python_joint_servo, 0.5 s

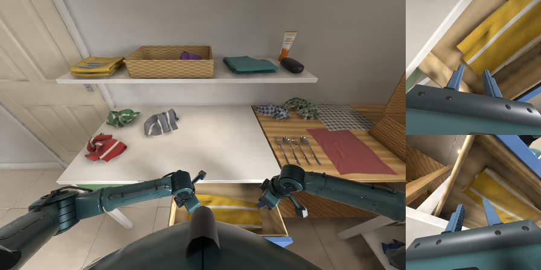R joints 43 61 -78 116 54 -66 13, 353 -240 821, 10 9 -99, -71 71 0, 41. L joints 41 27 -81 104 39 -81 19, 355 49 793, 12 -8 -99, -83 -56 -6, 41. Torso joints 471. Base. Head 0 43. Camera 112 0 1404, 73 0 -68, 0 -100 0
right.servo_j([0.742, 1.061, -1.365, 2.017, 0.941, -1.150, 0.230])
right.gripper.move(0.041)
left.servo_j([0.711, 0.464, -1.408, 1.815, 0.679, -1.408, 0.338])
left.gripper.move(0.041)
torso.move(0.471)
base.move(0.000, 0.000, 0.000)
head.move(0.000, 0.750)

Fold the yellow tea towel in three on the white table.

right.servo_j([0.669, 0.963, -1.401, 1.882, 0.847, -1.066, 0.239])
left.servo_j([0.665, 0.400, -1.387, 1.695, 0.656, -1.350, 0.474])
head.move(0.002, 0.748)
